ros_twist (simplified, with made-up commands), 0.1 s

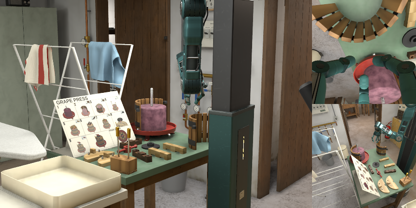R 247 -279 226, 20 -8 -98, 77 63 11, 37, tips 0 -27 152, 23 13 153, -23 13 152. Base. Camera -900 1703 621, 56 -81 -18, -82 -57 0

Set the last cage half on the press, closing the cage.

twist: {linear: {x: -0.075, y: 0.020, z: -0.038}, angular: {x: 1.01, y: 0.29, z: 0.67}}
gripper: {position: 0.037}
thumb: {thumb_x: 0.000, thumb_y: 0.000, thumb_z: 0.000}
index: {index_x: 0.000, index_y: 0.000, index_z: 0.000}
middle: {middle_x: 0.000, middle_y: 0.000, middle_z: 0.000}
cmd_vel: {linear: {x: 0.000, y: 0.000}, angular: {z: 0.00}}
